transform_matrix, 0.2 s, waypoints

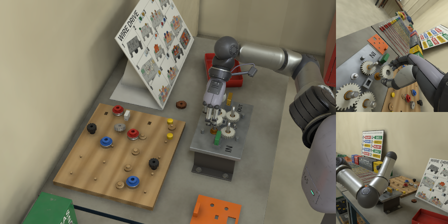R 288 -293 140, 1 5 -100, 54 84 4, 31, tips 13 18 104, 20 62 105, 5 61 105, -8 36 47. Base. Camera 575 604 1075, -12 -71 -70, -99 16 1
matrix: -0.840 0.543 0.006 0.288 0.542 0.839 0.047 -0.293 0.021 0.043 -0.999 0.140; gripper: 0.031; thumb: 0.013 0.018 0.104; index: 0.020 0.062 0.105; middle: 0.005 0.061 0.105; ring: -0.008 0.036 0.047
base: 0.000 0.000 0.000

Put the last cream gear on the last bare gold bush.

matrix: -0.841 0.541 0.032 0.287 0.541 0.834 0.108 -0.295 0.032 0.108 -0.994 0.117; gripper: 0.016; thumb: 0.014 0.031 0.101; index: 0.019 0.054 0.104; middle: 0.005 0.056 0.103
